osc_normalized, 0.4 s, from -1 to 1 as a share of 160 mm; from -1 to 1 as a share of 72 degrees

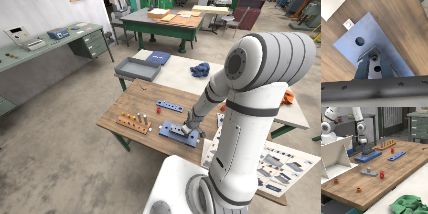R 350 147 83, 0 0 -100, -86 51 0, 21. Base. Camera -8 182 766, 56 26 -78, 42 -91 0

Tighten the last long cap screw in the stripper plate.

[0.002, 0.001, -0.002, 0.005, 0.008, 0.706, 0.61, 0.000, 0.000, 0.000]
